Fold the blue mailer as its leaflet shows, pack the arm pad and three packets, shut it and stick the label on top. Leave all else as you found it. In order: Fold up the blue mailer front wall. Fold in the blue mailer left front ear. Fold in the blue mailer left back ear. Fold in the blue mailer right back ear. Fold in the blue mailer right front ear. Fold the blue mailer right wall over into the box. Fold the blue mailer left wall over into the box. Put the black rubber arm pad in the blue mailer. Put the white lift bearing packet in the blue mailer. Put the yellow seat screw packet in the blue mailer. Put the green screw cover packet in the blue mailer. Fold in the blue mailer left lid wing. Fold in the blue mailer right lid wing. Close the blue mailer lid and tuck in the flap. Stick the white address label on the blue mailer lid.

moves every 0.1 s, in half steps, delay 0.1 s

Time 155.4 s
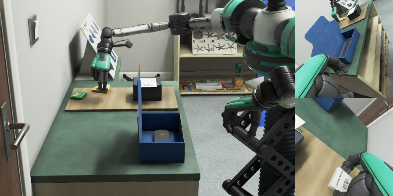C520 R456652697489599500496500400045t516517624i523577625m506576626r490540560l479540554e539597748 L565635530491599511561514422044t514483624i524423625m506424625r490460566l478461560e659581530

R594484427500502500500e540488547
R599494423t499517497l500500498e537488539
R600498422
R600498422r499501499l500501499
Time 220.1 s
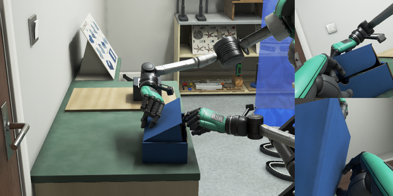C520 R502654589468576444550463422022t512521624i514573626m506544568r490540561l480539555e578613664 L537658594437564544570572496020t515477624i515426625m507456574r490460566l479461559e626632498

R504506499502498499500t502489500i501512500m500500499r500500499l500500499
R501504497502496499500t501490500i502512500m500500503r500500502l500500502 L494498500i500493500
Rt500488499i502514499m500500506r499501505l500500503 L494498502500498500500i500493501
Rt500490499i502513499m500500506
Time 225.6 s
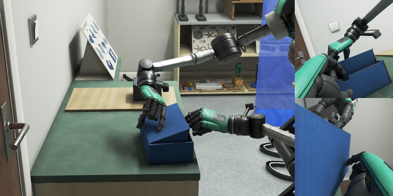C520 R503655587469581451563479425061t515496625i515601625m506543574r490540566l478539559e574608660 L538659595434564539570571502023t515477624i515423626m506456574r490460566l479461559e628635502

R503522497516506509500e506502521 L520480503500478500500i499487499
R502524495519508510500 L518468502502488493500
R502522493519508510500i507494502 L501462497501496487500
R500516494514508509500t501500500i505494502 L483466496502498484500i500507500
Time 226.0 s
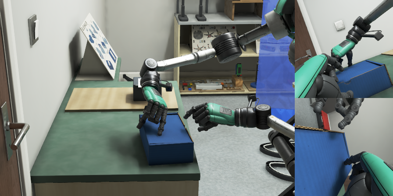C520 R503656587462583460560489420062t514495624i520601626m506543574r490540566l478539559e575609664 L542653596434567533573568509031t515480624i514410625m506456574r490460566l479461559e631637505

R500522494512506508500 L471480496502498484500i501512501
R498526494511504506500i504493501 L466502496502500484500i501513500
Rt500505501i498494501 L470520495501500487500i501509500
R495528493510504503500t500513502i496488502m500500497r500500497l501500498 L478530494501500491500
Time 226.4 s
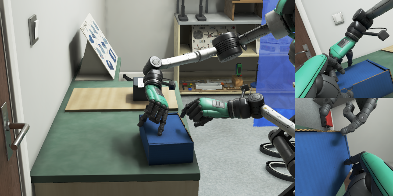C520 R504656587459583463558492419062t515495624i519601626m506543574r490540566l478539559e576609666 L537652595441573534579560510025t515480624i515423625m506456574r490460566l479461559e627637506

Rt501518502i497482503 L487534494i500503500
Rt502511501i500486503m500500497r500500497l501501497 L494532496
Rt503504501i502489503m500500497r500500497l501501497 L499526498
Rt504500500i503491502m500500497r500500497 L497516499
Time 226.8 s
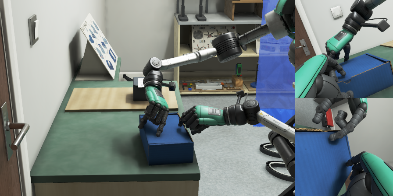C520 R503657586459584464558493419053t511504626i512600625m506543571r490540562l479540556e576609665 L535659595442575534581558510023t515480624i515427625m506456574r490460566l479461559e627638507

Rt504498500i503493502m500500497r500500497l500500498 L496508500
Rt504503500i503490502m500500497r500500497l500500498
Rt504507501i503488502m500500497l500500498
Rt504507501i503489502m500500497r500501498l500501498
Rt504504501i503492502m500500497r500501498l500501498
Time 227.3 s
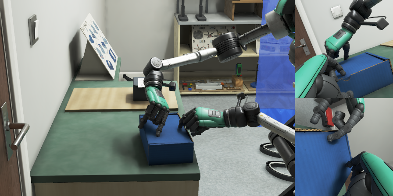C520 R504657586459583464558494419053t511502625i512597626m506544566r490540559l479540553e576609665 L535660595442574534581558510024t515480624i515426625m506456574r490460566l479461559e627638507

R493518505502500499500t504503501i503493502m500500499r500501499l500500499 L497500499t501496500i500499500
R491512510493492492500t504498501i503497501m500500503r500500502l500500502 L497490499t500496500
R489494511487488488500t504492500i503503500m500499507r500499504l501498506 L500470494501500497500t500496500e490490487
R490470508487490490500t503489499i502506499m500499508r500499508l500499505 L507444480500500496500t500496500e488480468
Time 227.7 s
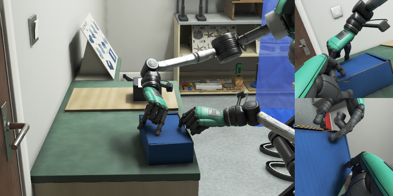C520 R503657586464583458562487422053t512501626i513595626m506543566r490541559l478541553e575609663 L535658594443575534581558510021t515477624i515425625m506456574r490460566l479461559e627638507

R492444507491494495500t502490498i501509498m500500506 L505432459493512494500t500496500
R498426511497500497500t500495499i500505499l500500502 L492440435481536495500t500496500
R502424533507508497500m500501502 L479452420473554498500t500498500i500503500
R509434567522518491500l500500502 L472464417471560498500t501487496i501515497m500500498r500500499l500500499
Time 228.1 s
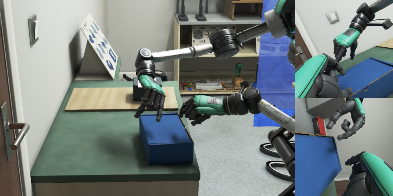C520 R502643591468583455562482424067t515491624i515602625m506543574r490540566l479539558e573604666 L535645581454581536583554484016t515472624i515425625m506456574r490460566l479461559e621620486

R512452581528524489500e511466577 L472470427476554499500t500499500i500503500m499500500r500500501l500501500
R511470567522520491500l500500501 L479476446483540500500i500503501m500500501
R508480548516516492500 L485482461487528501500i499500502m500500501r500500501l500500501
R507484540514512492500 L487488466489524500500
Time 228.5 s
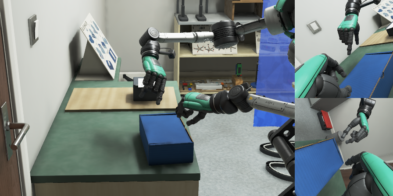C520 R504635606469592475548493413067t515491624i515602625m506543575r490540566l478539559e576598679 L531641569465587536572549451011t515470624i515432626m506456574r490460566l479461560e617597474

R507486540515512494500 L487490466489524500500t501494498i501508498r500500499
R506486538515512494500 L488490468489524500500t500500501i500503499
R508486536513510495500 L489488472491520499500t500501500i500501500e483444496
R506488532510510494500 L488488475491516499500e490462497
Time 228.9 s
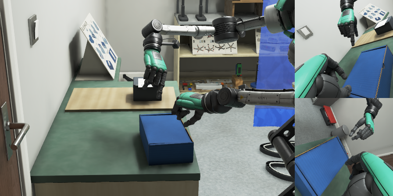C520 R505633614471595486541500409067t515491624i515602625m506543575r490540566l478539559e577596683 L529639563471589534564545437007t515468624i516437625m506456574r490460566l478461560e614586472

R505490530510510494500 L491492478491516499500
R505490528511508496500 L492490480494516500500
R503494518 L497494486496512500500
R502496506502502499500 L500498496
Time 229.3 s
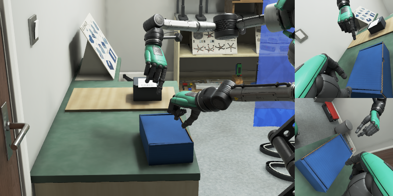C520 R506631621473596496535506407067t515491624i515602625m506543575r490540566l478539559e578593687 L527638557475591532556541428010t515471624i515436626m506456574r490460566l478461560e613581471

hold
R500500500
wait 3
Ri502501500m499501509
Rt500498500i505502500m498511532
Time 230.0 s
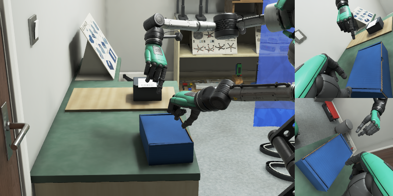C520 R507631621473596496535506406067t515491624i515602625m506543575r490540566l478539559e578593687 L527638557475591532555541427010t515471624i515436626m506456574r490460566l478461560e613581471

Rt500497499i507503499m499540547
Ri507502499m500553540
Rm502550519
Rm502529503
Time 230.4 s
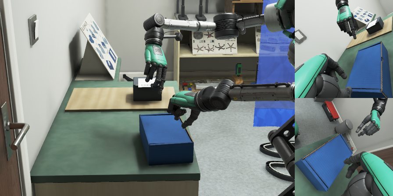C520 R507631621473596496535506406090t515489623i523602625m505586625r490540566l478539559e578593687 L527638558475591532555541427010t515471624i515436626m506456574r490460566l478461560e613581471

Rm501513499
hold
Rm500502500
hold
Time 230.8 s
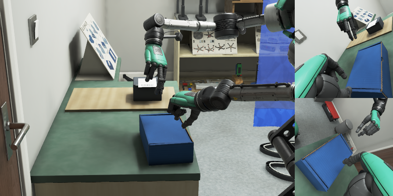C520 R507631621473596496535506406096t515488623i524601626m506606625r490540566l478539559e578593687 L527638558475591532555541427010t515471624i515436626m506456574r490460566l478461560e613581471

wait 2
R498500529507506497500t500505501i500502499m500499500
R495502560513512495500t500511501i500496500m500493500
R492504589519516493500t500516501i500491500m500488500e509478524
R492506606522518491500t500513500m500488500e510474526
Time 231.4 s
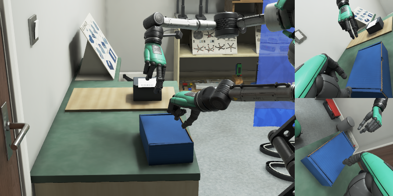C520 R506631630476597504529511405089t515496624i523597627m506602625r490540566l478539559e579590690 L527638557475591532555541427010t515471624i515436626m506456574r490460566l478461560e613581471

R491506615524522491500t500512500m500488500
R491508615526522490500t500513500i500495499m500488500
R491508613526522490500t500513500i500491499m500488500
R490506611526522490500t500506500i500490499m500488500
